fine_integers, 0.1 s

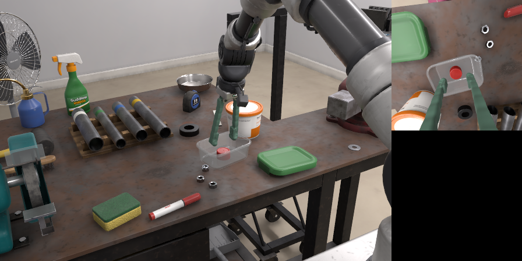R 701 -65 69, 18 4 -98, -8 100 2, 50. Camera -186 434 593, 81 -38 -44, -44 -90 -4
70134,-6526,6915,-1159,29564,467,4995

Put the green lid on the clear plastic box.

69828,-7162,8987,831,28853,1229,4994
